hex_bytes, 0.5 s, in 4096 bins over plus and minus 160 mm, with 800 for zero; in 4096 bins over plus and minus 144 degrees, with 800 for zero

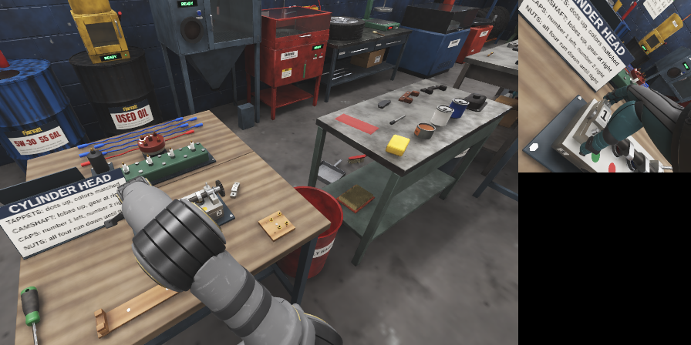R -340 590 478, 1 100 0, -54 0 84, 81, tips 12 -7 104, 21 88 105, 5 88 105. Base. Camera 696, 0 65 76, 100 0 0

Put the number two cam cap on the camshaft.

7F780472D8008008000008008008007F47FE801800800800800800800
